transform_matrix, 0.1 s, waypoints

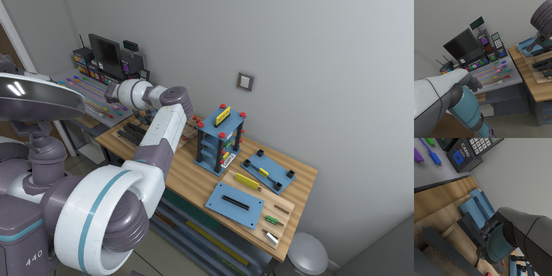R 783 116 77, -16 -44 -89, 96 -29 -3, 14, tips 22 39 153, 33 75 155, 9 73 155. L 600 550 242, -1 0 -100, -100 0 1, 119, tips 21 14 152, 30 -130 154, 6 -130 154. Base. Camera -126 -452 890, 72 16 -67, 26 -96 5
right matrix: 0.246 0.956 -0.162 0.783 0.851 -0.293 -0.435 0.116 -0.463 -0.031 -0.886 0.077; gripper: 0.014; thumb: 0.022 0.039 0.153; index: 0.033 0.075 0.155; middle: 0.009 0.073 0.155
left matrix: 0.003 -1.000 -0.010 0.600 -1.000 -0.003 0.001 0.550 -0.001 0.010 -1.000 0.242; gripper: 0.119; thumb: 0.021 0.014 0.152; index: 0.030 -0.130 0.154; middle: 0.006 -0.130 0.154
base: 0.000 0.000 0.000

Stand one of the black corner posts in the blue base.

right matrix: 0.242 0.955 -0.169 0.775 0.849 -0.293 -0.439 0.087 -0.469 -0.037 -0.882 0.126; gripper: 0.000; thumb: 0.022 0.052 0.149; index: 0.032 0.070 0.152; middle: 0.008 0.067 0.152
left matrix: -0.006 -1.000 -0.012 0.600 -1.000 0.006 0.002 0.550 -0.002 0.012 -1.000 0.243
